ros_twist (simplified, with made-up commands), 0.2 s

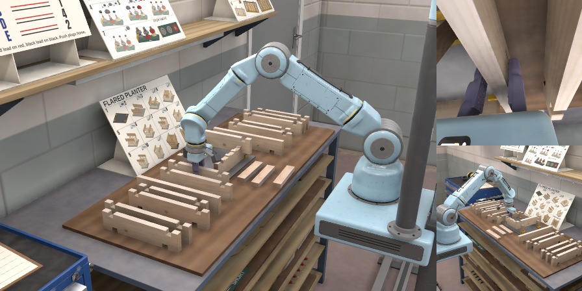R 630 140 46, 0 0 -100, -1 100 0, 27. Base. Camera -176 1446 795, 45 -81 -39, -88 -48 0

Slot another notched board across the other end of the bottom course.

twist: {linear: {x: 0.001, y: -0.001, z: -0.002}, angular: {x: 0.00, y: 0.00, z: 0.00}}
gripper: {position: 0.000}
cmd_vel: {linear: {x: 0.000, y: 0.000}, angular: {z: 0.00}}
